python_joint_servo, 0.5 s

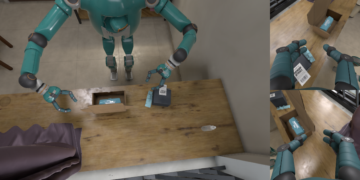R joints 63 59 -19 71 97 -71 43, 656 -280 564, 40 64 -66, 85 -53 1, 45, tips 0 -32 146, 12 30 147, -12 30 147. L joints 53 63 -18 104 89 -66 68, 564 195 571, 39 -62 -68, -85 -52 0, 45, tips 0 31 145, 12 -31 147, -12 -30 146. Torso joints 438. Base. Camera 866 31 1354, -32 7 -94, 9 99 5
right.servo_j([1.100, 1.022, -0.335, 1.243, 1.692, -1.243, 0.746])
right.gripper.move(0.045)
right.move_thumb(0.000, -0.032, 0.146)
right.move_index(0.012, 0.030, 0.147)
right.move_middle(-0.012, 0.030, 0.147)
left.servo_j([0.921, 1.103, -0.315, 1.813, 1.554, -1.143, 1.192])
left.gripper.move(0.045)
left.move_thumb(0.000, 0.031, 0.145)
left.move_index(0.012, -0.031, 0.147)
left.move_middle(-0.012, -0.030, 0.146)
torso.move(0.438)
base.move(0.000, 0.000, 0.000)

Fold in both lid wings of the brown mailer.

right.servo_j([1.100, 1.022, -0.335, 1.243, 1.693, -1.243, 0.746])
left.servo_j([1.161, 0.876, -0.480, 1.548, 1.407, -1.138, 1.205])
left.move_middle(-0.012, -0.031, 0.147)
